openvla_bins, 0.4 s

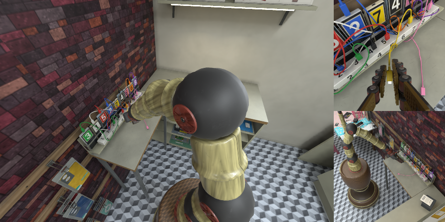R -239 43 822, -40 14 91, 84 -35 42, 12. Base. Camera 766, 0 -70 -71

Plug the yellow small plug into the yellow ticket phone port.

107 62 136 176 49 137 0 128 128 128
